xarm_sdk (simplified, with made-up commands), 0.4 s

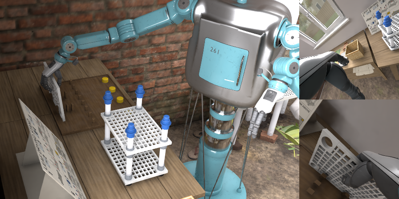R 477 -671 128, -8 5 -100, 87 -47 -10, 22, tips 15 29 124, 21 65 125, 4 68 125. L 387 272 310, 0 0 -100, -100 0 0, 96, tips 15 12 123, 21 -106 124, 4 -106 125. Base. Camera 1481 524 1037, -71 -46 -53, -58 81 7
right.set_servo_cartesian([476.6, -671.3, 127.6, -174.4, -0.1, 61.5])
right.set_gripper_position(198)
right.move_thumb(15.4, 29.1, 124.1)
right.move_index(21.2, 64.9, 125.0)
right.move_middle(3.8, 68.1, 124.9)
left.set_servo_cartesian([386.9, 271.8, 309.6, 180.0, 0.0, -90.0])
left.set_gripper_position(850)
left.move_thumb(15.1, 12.0, 123.1)
left.move_index(21.2, -105.7, 124.2)
left.move_middle(4.1, -106.2, 125.3)
base.move(0.0, 0.0, 0.0)

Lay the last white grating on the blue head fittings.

right.set_servo_cartesian([475.3, -670.4, 116.0, -174.5, 0.0, 61.5])
right.set_gripper_position(193)
right.move_thumb(15.4, 28.4, 124.2)
right.move_index(21.2, 65.5, 125.3)
right.move_middle(3.8, 66.4, 124.9)
left.set_servo_cartesian([386.8, 271.9, 309.6, 180.0, 0.0, -90.0])
base.move(0.0, -0.1, 0.0)
